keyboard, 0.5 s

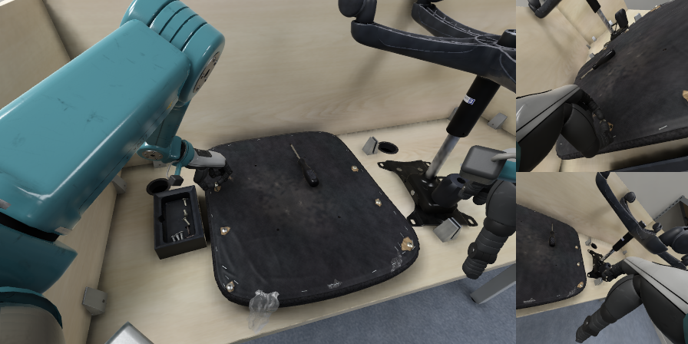R 253 250 174, 0 100 0, 51 0 86, 96, tips 15 -12 123, 21 106 124, 4 106 125. L -114 507 484, 4 100 2, -82 5 -56, 0, tips 18 -35 106, 19 -56 108, 7 -44 65. Camera 595, 0 69 73, 100 0 0

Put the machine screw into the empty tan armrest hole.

L> d1 s1 k3 l3 x1
